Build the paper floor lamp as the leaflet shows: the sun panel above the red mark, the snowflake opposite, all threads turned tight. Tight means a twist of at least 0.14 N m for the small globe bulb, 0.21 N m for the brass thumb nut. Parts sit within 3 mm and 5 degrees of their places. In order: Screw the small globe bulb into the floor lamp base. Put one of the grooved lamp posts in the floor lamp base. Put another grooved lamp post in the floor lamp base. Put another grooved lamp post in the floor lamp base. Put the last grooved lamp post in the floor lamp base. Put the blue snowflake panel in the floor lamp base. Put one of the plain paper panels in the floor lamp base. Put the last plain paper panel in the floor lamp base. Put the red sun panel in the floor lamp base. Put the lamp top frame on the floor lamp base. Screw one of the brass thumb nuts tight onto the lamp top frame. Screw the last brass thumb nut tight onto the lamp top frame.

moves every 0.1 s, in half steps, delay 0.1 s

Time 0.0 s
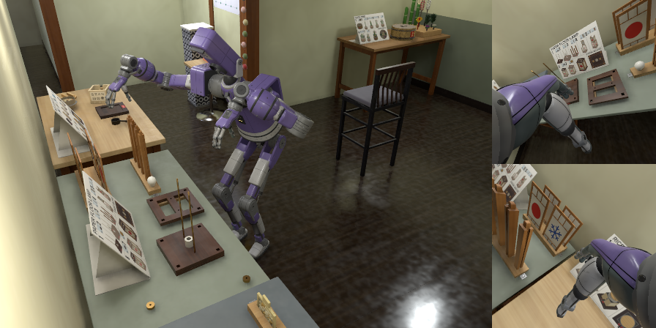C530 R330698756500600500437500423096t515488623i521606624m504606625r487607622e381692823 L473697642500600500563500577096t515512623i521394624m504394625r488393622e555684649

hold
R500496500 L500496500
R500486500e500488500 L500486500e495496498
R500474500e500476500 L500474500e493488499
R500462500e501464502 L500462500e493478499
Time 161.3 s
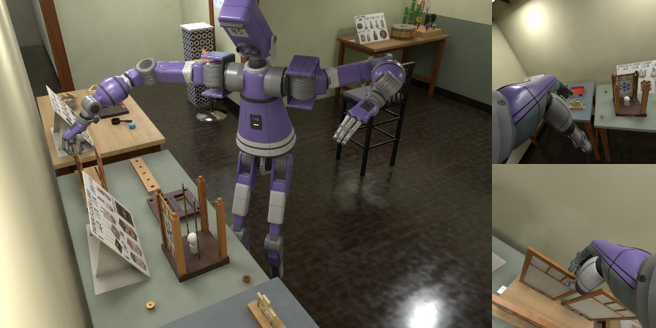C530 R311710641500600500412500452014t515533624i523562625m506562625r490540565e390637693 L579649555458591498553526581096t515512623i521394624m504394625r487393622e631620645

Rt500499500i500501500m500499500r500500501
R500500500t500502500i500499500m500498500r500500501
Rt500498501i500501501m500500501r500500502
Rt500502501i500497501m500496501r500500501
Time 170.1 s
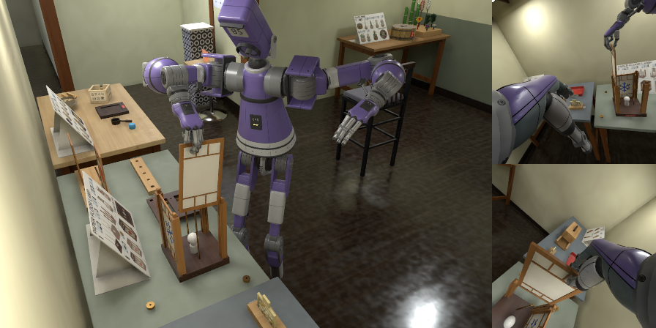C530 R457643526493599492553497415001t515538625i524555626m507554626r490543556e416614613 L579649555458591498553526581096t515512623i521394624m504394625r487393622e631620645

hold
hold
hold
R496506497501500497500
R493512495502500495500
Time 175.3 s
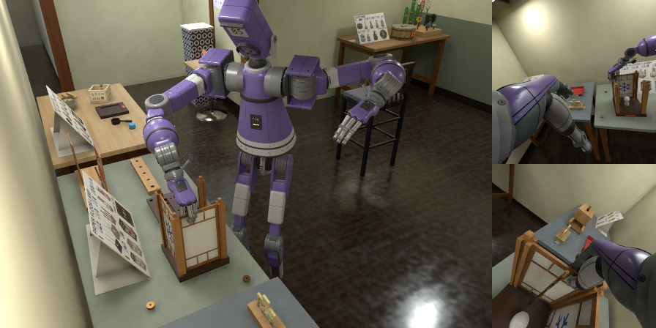C530 R450707522502600497551497414003t515536625i524555626m506555626r490543556e414648613 L579649555458591498553526581096t515512623i521394624m504394625r487393622e631620645

Rt500498500i500503499m500503500
R502496499t500501500i500500499m500499500
R500476500t500496500i500505500m500505500r500499502
R500454500t500499500i500502500m500503500r500499505
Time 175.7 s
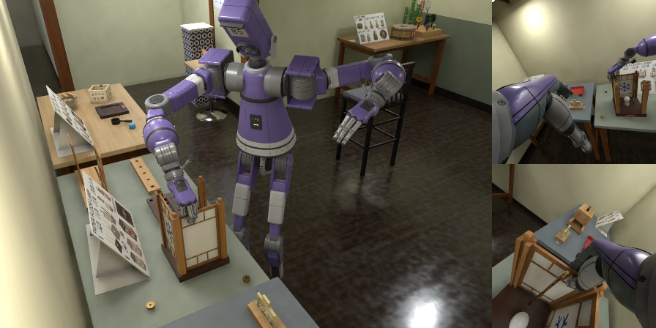C530 R450706522502600497551497414006t515535625i524557625m506556626r490543556e414648613 L579649555458591498553526581096t515512623i521394624m504394625r487393622e631620645

R500440500t500494499i500507500m500508500r500499505e492464502
R496436506t500500499i500501500m500502500r500499505e487460504
R476446528502508499500t500496500i500505500m500505500r500499505
R454460552502518499500t500497500r500499505
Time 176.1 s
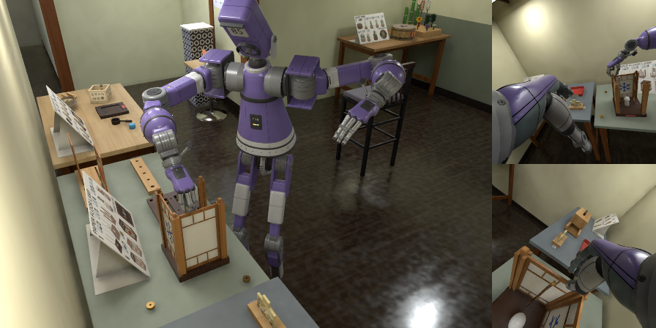C530 R449694523502600497551496414015t515532624i524562626m506562625r490541562e412641614 L579649555458591498553526581096t515512623i521394624m504394625r487393622e631620645

R439474571500522500500
R432486579500524500500i500501500m500501500
R428492585502526499500
R429492582502526499500e451482589
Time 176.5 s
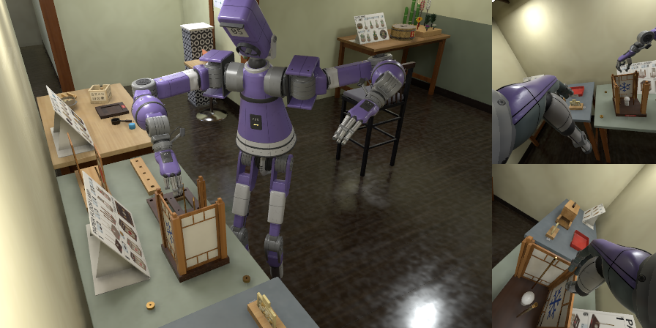C530 R436689538501600496535496406021t515529624i524565625m506565625r490540566e399637628 L579649555458591498553526581096t515512623i521394624m504394625r487393622e631620645

R431494581503526501500
R429494582503526501500
R429496582502526499500
R429496582502526499500
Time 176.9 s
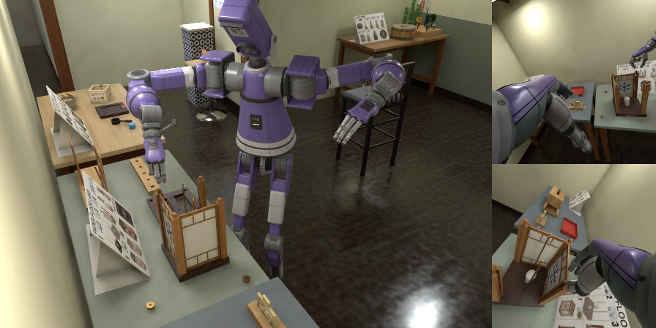C530 R419687558501600497513497401021t515529624i524565625m506565625r490540566e388634654 L579649555458591498553526581096t515512623i521394624m504394625r487393622e631620645

R428498585502528499500
R427500583502526499500
R428500580503526501500
R427500583503526501500
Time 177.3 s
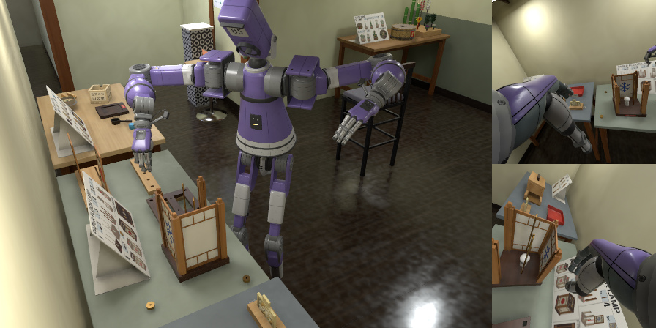C530 R403687577500600497493497400021t515529624i524565625m506565625r490540566e387634675 L579649555458591498553526581096t515512623i521394624m504394625r487393622e631620645

R429500582502526499500
R429500582502526499500
R428500585502528499500
R427500583503528501500t500499500i500501500m500501500
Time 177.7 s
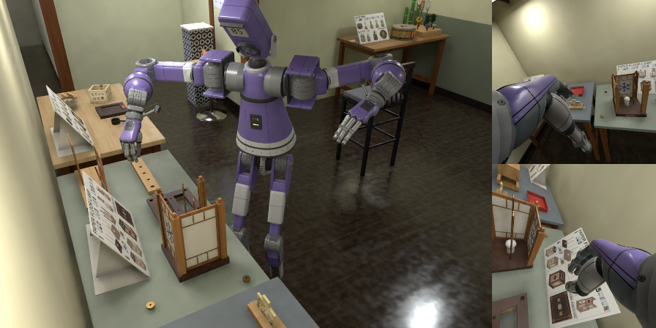C530 R390687593500600498475498403021t515529624i524565625m506565625r490540566e389634690 L579649555458591498553526581096t515512623i521394624m504394625r487393622e631620645

R429500582503526501500e525502572
R427502583500526500500e530504570
R429502582500526500500e531504563
R426502586502528499500
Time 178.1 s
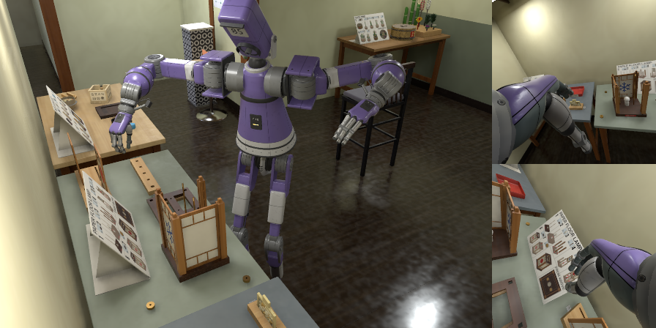C530 R374687611500600498457498410023t515528624i524566625m506566626r490540566e395634706 L579649555458591498553526581096t515512623i521394624m504394625r487393622e631620645

R429502582502528499500
R427500583501526502500
R429502582503526501500e528504538
R426504584502528499500
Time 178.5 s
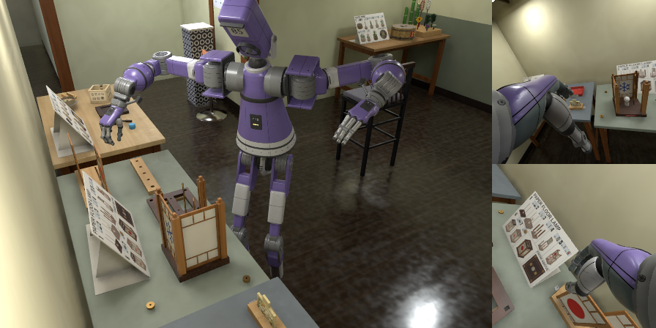C530 R359687629500600499439499421023t515528624i524566625m506566626r490540566e401634717 L579649555458591498553526581096t515512623i521394624m504394625r487393622e631620645

R430504579500526500500
R427502583501526502500
R427504583503526501500e512502516
R427506583502528499500t500499500e507506510
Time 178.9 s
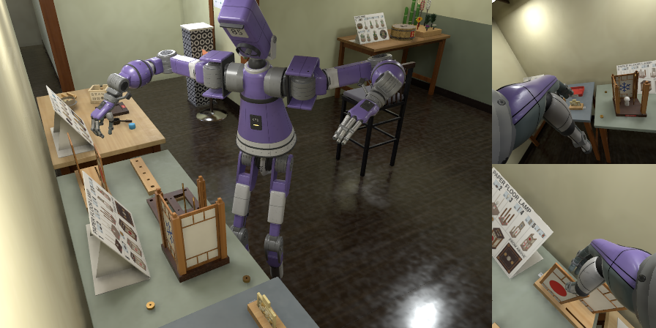C530 R343688647500600499425500434023t515528624i524566625m506566626r490540566e406634723 L579649555458591498553526581096t515512623i521394624m504394625r487393622e631620645

R432506579500526500500e505504506
R435506577501524502500e500502500
R444504563501520502500
R461502546501516502500
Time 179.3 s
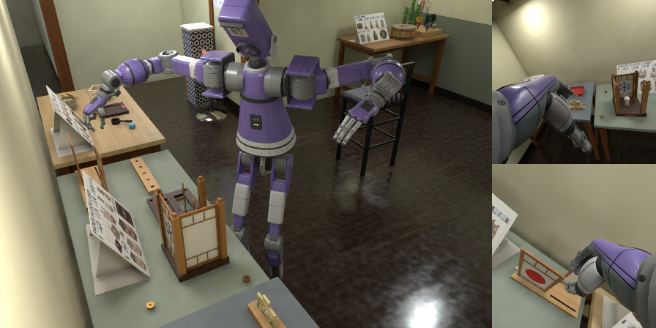C530 R328689666500600499413500450024t515527624i524566625m506566626r490540566e407635724 L579649555458591498553526581096t515512623i521394624m504394625r487393622e631620645

R478502524
R493502508
R500500500500500500500
hold
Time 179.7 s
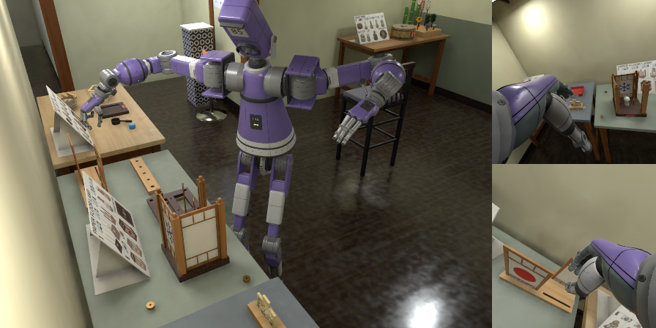C530 R325689669500600500411500454024t515527624i524566625m506566626r490540566e407635724 L579649555458591498553526581096t515512623i521394624m504394625r487393622e631620645

R500500500
hold
B499496500
B497489501
B494481502
B492474503
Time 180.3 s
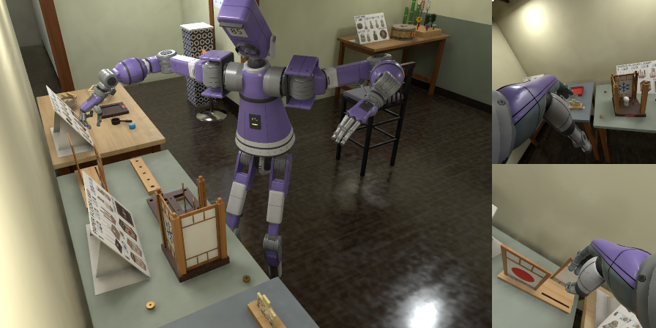C530 R322689670500600500411500454024t515527624i524566625m506566626r490540566e403635726 L576650558458591498553526581096t515512623i521394624m504394625r487393622e628620648

B491469504
B491469504
B491470504
B492473503
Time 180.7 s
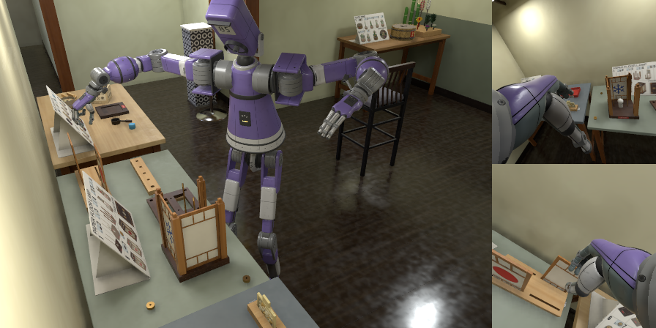C530 R312690677500600500412500453024t515527624i524566625m506566626r490540566e394635732 L567649567458591498552526582096t515512623i521394624m504394625r487393622e620620656

B494478502
B496485502
B498493501
hold
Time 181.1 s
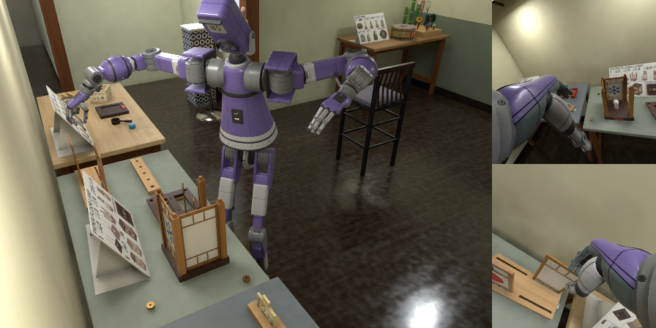C530 R304690681500600500412500452024t515527624i524566625m506566626r490540566e385635737 L560649573459591497551526582096t515512623i521394624m504394625r487393622e611620663

hold
hold
hold
hold
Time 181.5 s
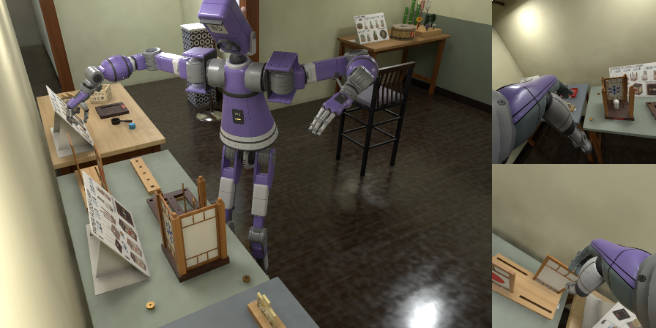C530 R305689680500600500412500452024t515527624i524566625m506566626r490540566e386635737 L561649572458591498551526582096t515512623i521394624m504394625r487393622e611620663

hold
hold
R481510498
R461520497
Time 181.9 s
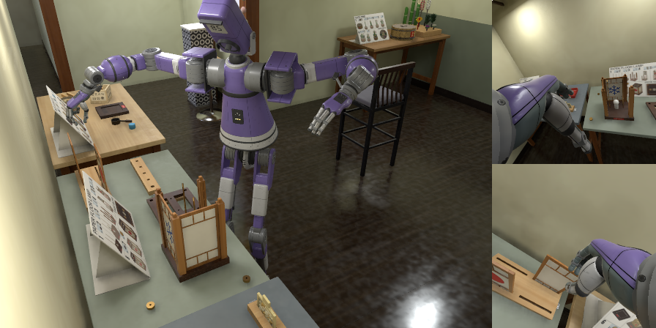C530 R304690680500600500412500452024t515527624i524566625m506566626r490540566e385635736 L561649572458591498551526582096t515512623i521394624m504394625r487393622e611620663

R442530495
R434536497
R438532497
R452524497
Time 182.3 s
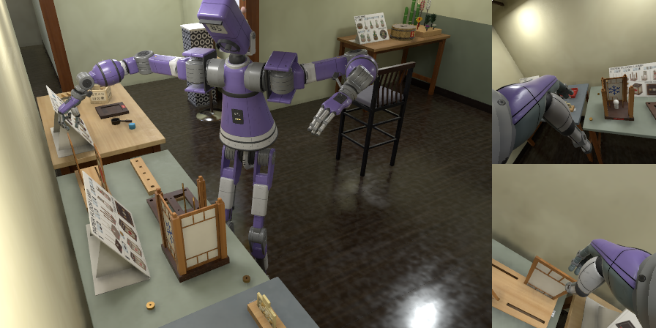C530 R292696680501600500412501452024t515527624i524566625m506566626r490540566e379636728 L560649572458591498551526582096t515512623i521394624m504394625r487393622e611620663

R472512498
hold
hold
hold
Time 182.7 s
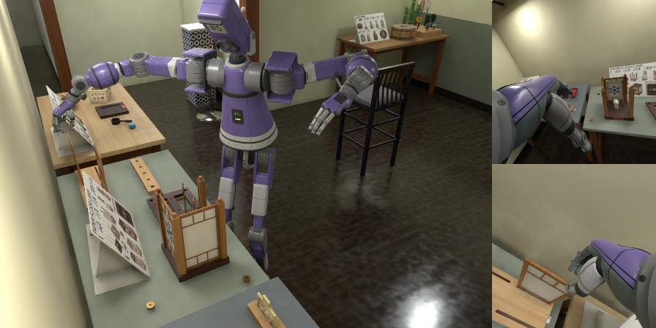C530 R287699680500600500412500452024t515527624i524566625m506566626r490540566e375636721 L561649572458591498551526582096t515512623i521394624m504394625r487393622e611620663

hold
R500518500t500502500i500499500m500499500
R500536500t500504499i500498499m500497499
R502546499501500502500t500502500i500497500m500497500
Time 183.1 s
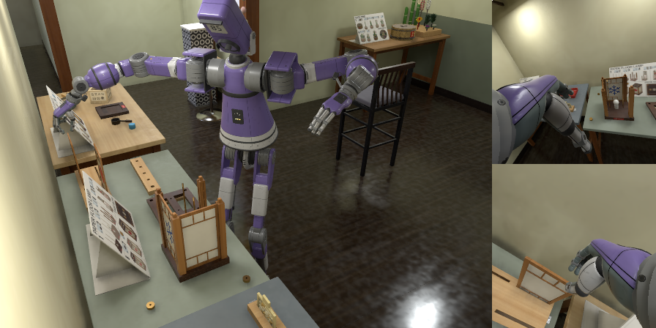C530 R287701680500600500412500452022t515528624i524566625m506566625r490540566e375636721 L561649572458591498551526582096t515512623i521394624m504394625r487393622e611620663

R502546499t500502500i500499500m500499500
R502544499t501505499i500498500m500498499r500500498
R500538500t500503500i500497500m500497500r500499500
R500522500i500498500m500498500r500499500
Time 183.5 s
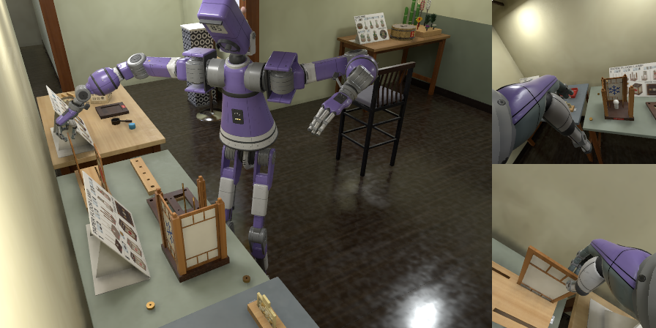C530 R288711680500600500412500452016t515532624i524563625m506563625r490541565e373637718 L561649572458591498551526582096t515512623i521394624m504394625r487393622e611620663

R500508500t500499501r500500501
Rt500501500i500499500m500499500
Rt500506499i500496499m500497499r500501498
Rt500504500i500495500m500495500r500500501
Rr500500501
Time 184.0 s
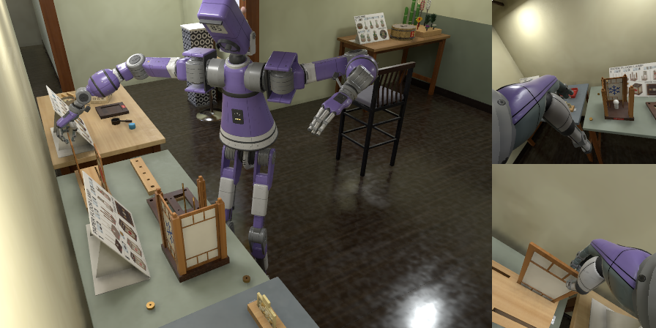C530 R288713679499600500412499452009t515535624i524559625m506560625r490540565e373638717 L561649572458591498551526582096t515512623i521394624m504394625r487393622e611620663

Rt500502501i500497501m500496501
Rt500503500i500495500m500495500
Rt500504500i500495500m500495500
Rt500502499i500498499m500499499
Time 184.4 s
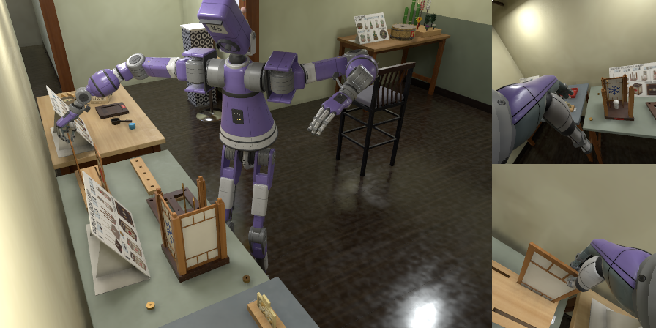C530 R288712679499600500412499452003t515537625i524555626m506555626r490540566e373638717 L561649572458591498551526582096t515512623i521394624m504394625r487393622e611620663

R500502500t501507497i499498498m500498498r500500499
Rt501512496i499497498m500497497r500500497
hold
Rt501510497i499495499m499495498r500500497
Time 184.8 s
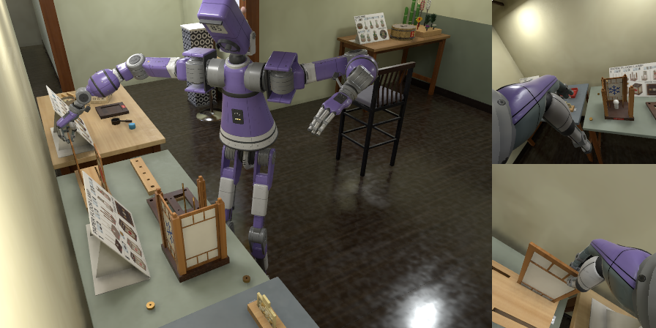C530 R288713679499600500412500452002t515538624i524555625m507555625r490540565e373638717 L561649572458591498551526582096t515512623i521394624m504394625r487393622e611620663

R500496500r500500497
R500492500
R500488500i499495498r500500497
R500480500
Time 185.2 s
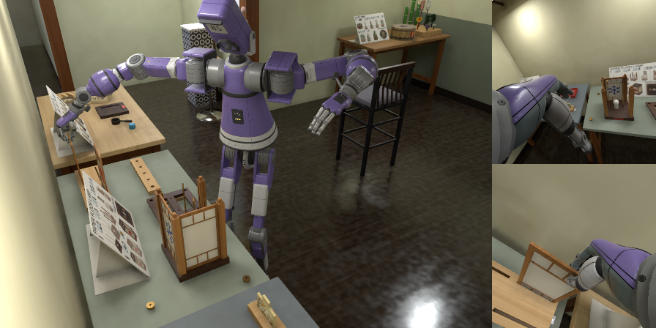C530 R288712679499600500412499452002t515538624i524555626m506555625r490540561e373637717 L561649572458591498551526582096t515512623i521394624m504394625r487393622e611620663

R500468500r500501497
R500458500
R500454500
R500456500r500501498
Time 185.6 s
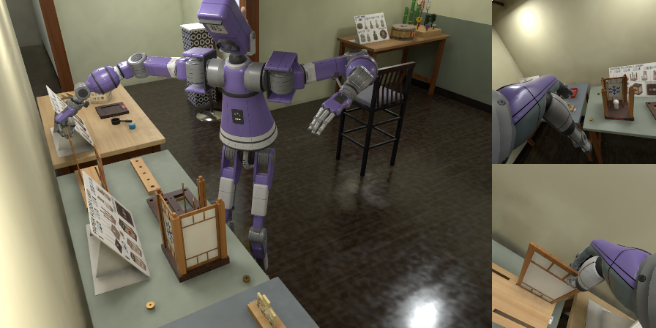C530 R288704680499600500412499452002t515538624i524555625m506555625r490541558e374636720 L561649572458591498551526582096t515512623i521394624m504394625r487393622e611620663

R500472500
hold
hold
hold
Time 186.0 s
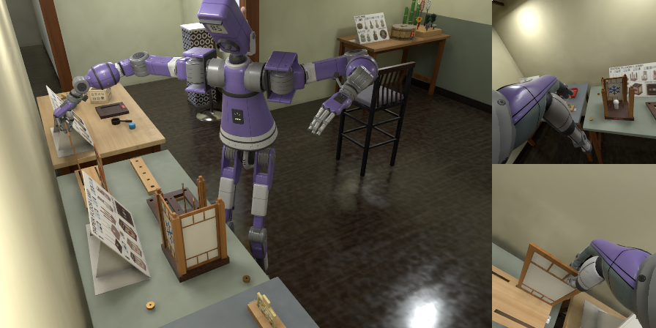C530 R288700680499600500412500452002t515538624i524555625m506555625r490542556e375636721 L561649572458591498551526582096t515512623i521394624m504394625r487393622e611620663

hold
hold
R510486479500496500500
R519470457500490500500e499504503
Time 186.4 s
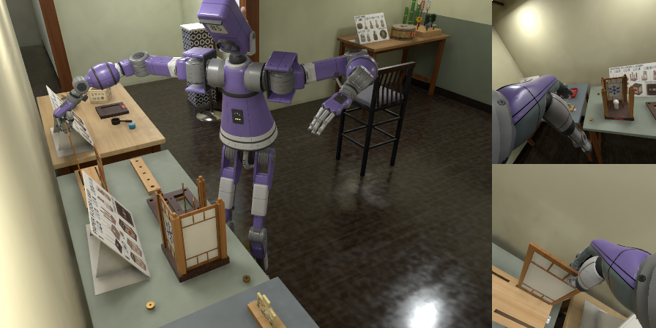C530 R288700680499600500412499452002t515538624i524555625m506555625r490542556e375636721 L561649572458591498551526582096t515512623i521394624m504394625r487393622e611620663

R529454437501482502500
R535446422503478501500
R539442416503478501500
R539440412501476502500
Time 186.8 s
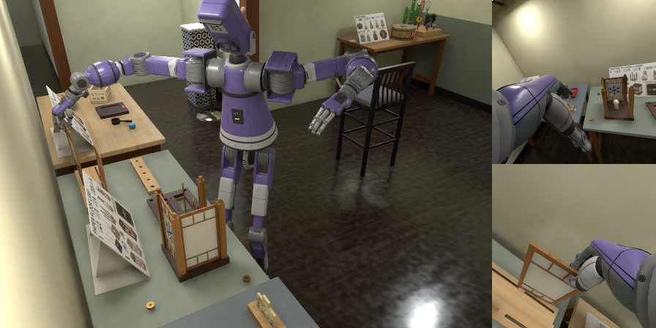C530 R293691667498600501418499442002t515538624i524555625m506555625r490542556e375636722 L561649572458591498551526582096t515512623i521394624m504394625r487393622e611620663

R540440415501476502500
R544440413500476500500
R548442416501476502500
R552444420501476502500
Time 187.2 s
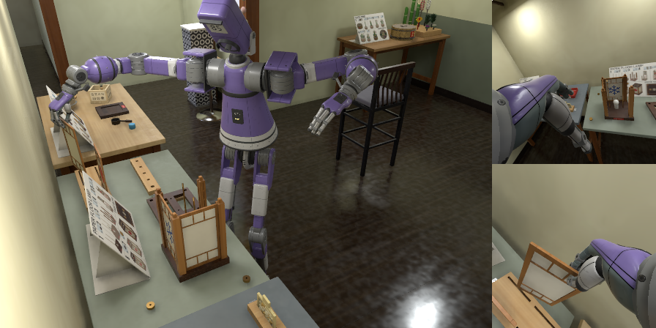C530 R302678648497600501430499429002t515538624i524555625m506555625r490542556e373634717 L561649572458591498551526582096t515512623i521394624m504394625r487393622e611620663

R557444422501474502500
R561446425500474500500
R566448427500476500500
R571452431501476502500
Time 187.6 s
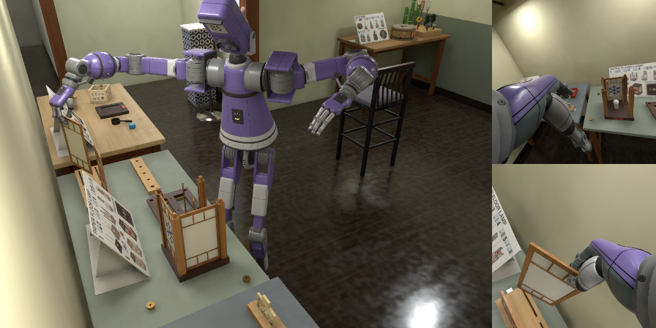C530 R314666631495600501444498417002t515538624i524555625m506555625r490542556e370633711 L561649572458591498551526582096t515512623i521394624m504394625r487393622e611620663

R576452433501476502500
R580454436501476502500
R585456438498476501500
R585460442498476501500
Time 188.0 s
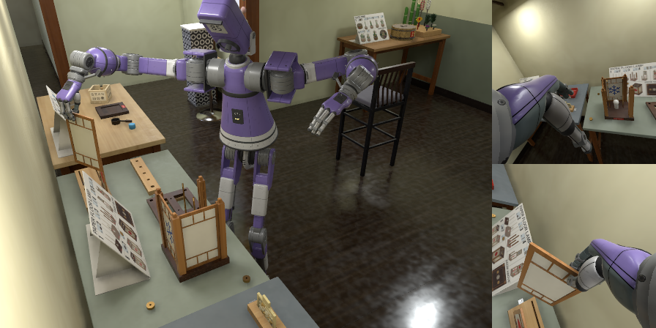C530 R332654615492600501462498407002t515538624i524555625m506555625r490542556e368630702 L561649572458591498551526582096t515512623i521394624m504394625r487393622e611620663

R588458443501476502500
R590458442501476502500e494480456
R587460441500476500500e497476453
R585460442498476501500e498476447
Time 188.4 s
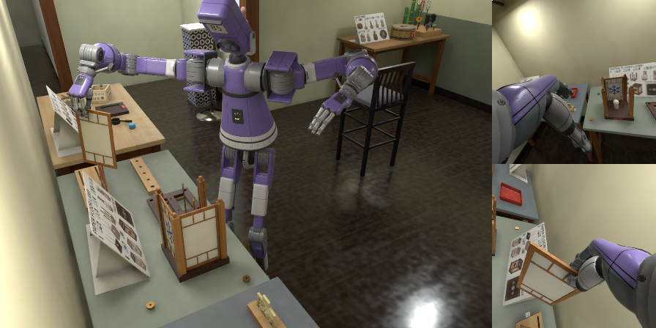C530 R351645602491600499479497402002t515538624i524555625m506555625r490542556e367626693 L561649572458591498551526582096t515512623i521394624m504394625r487393622e611620663

R588460443499476503500e500476442
R589460445499476503500e504472440
R590464444500476500500
R593464445500476500500
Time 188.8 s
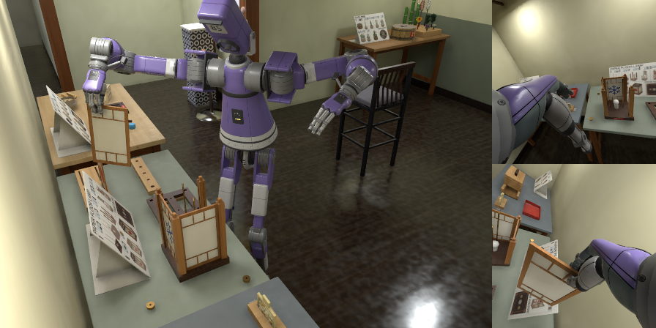C530 R370637590489599497497497400002t515538624i524555625m506555625r490542556e367621680 L561649572458591498551526582096t515512623i521394624m504394625r487393622e611620663

R594472447499476503500
R598474449499474503500
R598480454498476501500
R600484455498476501500e522476442
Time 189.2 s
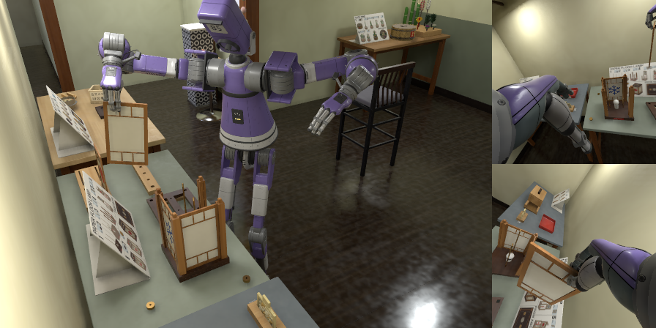C530 R388631579489599495514497401002t515538624i524555625m506555625r490542556e370617669 L561649572458591498551526582096t515512623i521394624m504394625r487393622e611620663

R602492458498476501500e525476443
R606496461498476501500e529480441
R607502464498476501500
R606504467498476501500
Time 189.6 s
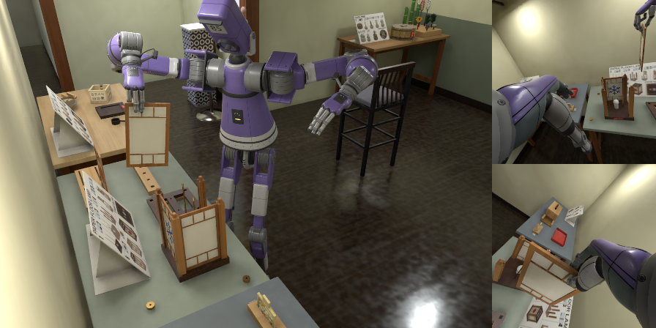C530 R413629569489599492533496406002t515538624i524555625m506555625r490542556e377612652 L561649572458591498551526582096t515512623i521394624m504394625r487393622e611620663

R598508469498478501500t500509497i498494498m500496498r500501499
R592510470498480501500
R564524480498486501500
R535534489498492501500e508508485
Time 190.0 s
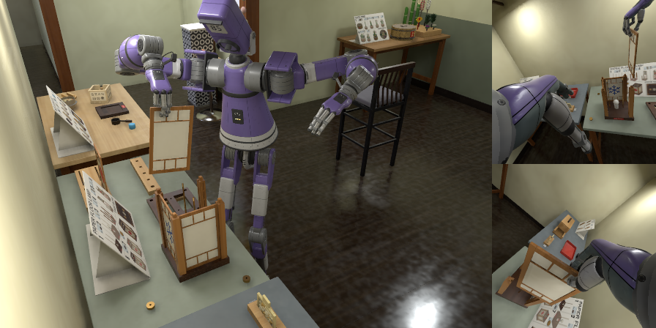C530 R432630563489599490546496412002t515538624i523555625m506555625r490543556e383611643 L561649572458591498551526582096t515512623i521394624m504394625r487393622e611620663

R514524497e501504497
R504506500499498498500
hold
hold
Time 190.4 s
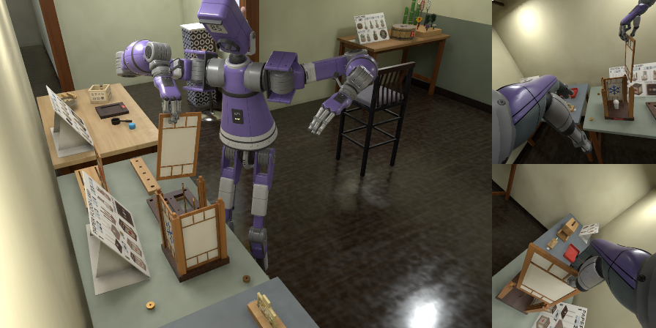C530 R437635561489599489550495413002t515538624i523555625m506555625r490543555e384612641 L560649572458591497551526582096t515512623i521394624m504394625r487393622e611620663

hold
R498500501
hold
hold
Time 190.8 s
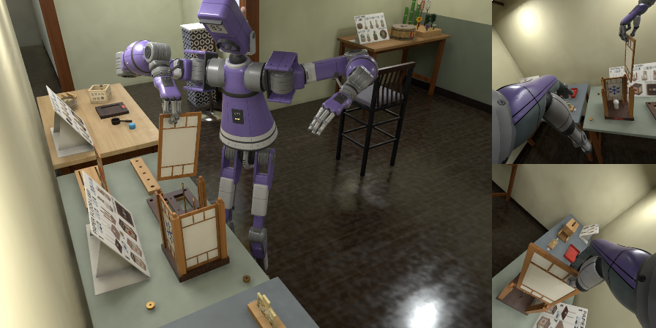C530 R437635561490599489550495414002t515538624i523555625m506555625r490543555e384613641 L561649572458591498551526582096t515512623i521394624m504394625r487393622e611620663

R499510503498502501500
R499520507
R499526507
R499528503
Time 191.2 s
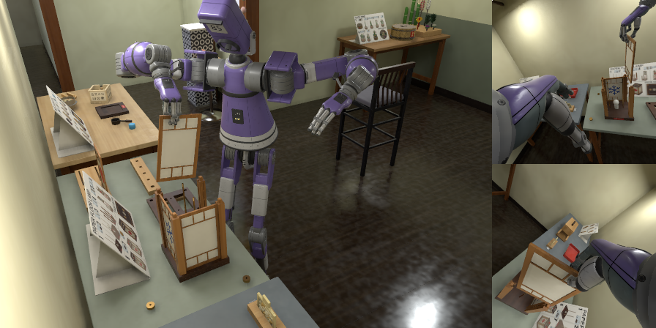C530 R436638562489599488549495413002t515538624i523555625m506555625r490543555e382614642 L561649572458591498551526582096t515512623i521394624m504394625r487393622e611620663

R504524503
R509518504
R510508502
R510502497
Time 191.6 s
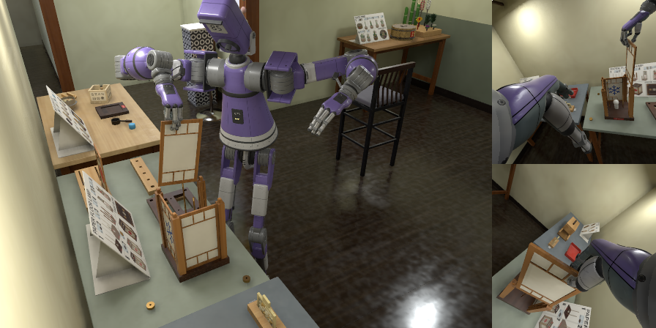C530 R437642563489599488549495413002t515538624i523555625m506555625r490543555e382616642 L561649572458591498551526582096t515512623i521394624m504394625r487393622e611620663

R510500493
R505500493
R500502496503500496500
R495504498504500494500
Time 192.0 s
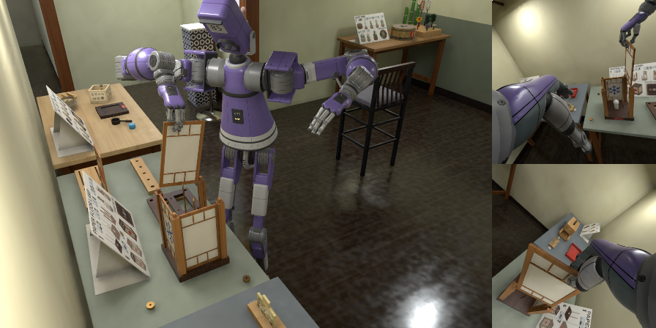C530 R439643562489599488549495413002t515538624i523555625m506555625r490543555e383616641 L561649572458591498551526582096t515512623i521394624m504394625r487393622e611620663

R490506498504500491500
R487508502505500488500
R492506502
hold
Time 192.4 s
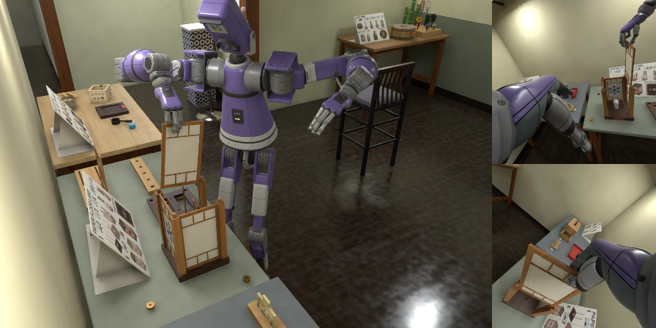C530 R438644562495600491549495413002t515538624i523555626m506555625r490543555e382618642 L561649572458591498551526582096t515512623i521394624m504394625r487393622e611620663

hold
hold
hold
R496506497501498497500
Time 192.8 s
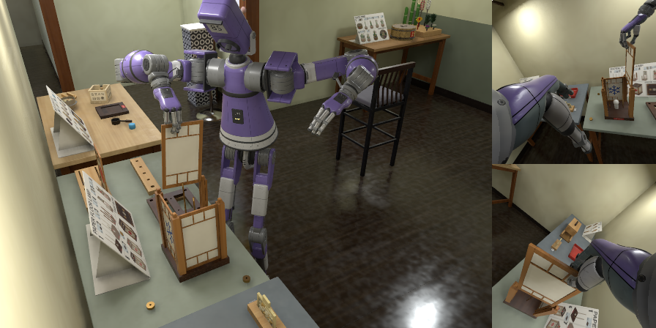C530 R437644562496600492549495413002t515538624i523555626m506555625r490543555e381618642 L561649572458591498551526582096t515512623i521394624m504394625r487393622e611620663

R495512494502498495500
R492518493504498494500
R492518493503496496500
R487512491503498496500
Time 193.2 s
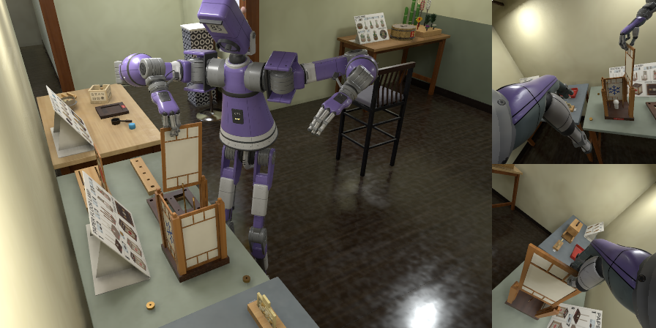C530 R436647561500600494550495414002t515538624i523555626m506555625r490543555e381621642 L561649572458591498551526582096t515512623i521394624m504394625r487393622e611620663

R481508489502500495500
R479506488504500494500
R481506489504500494500
R485504492503502496500
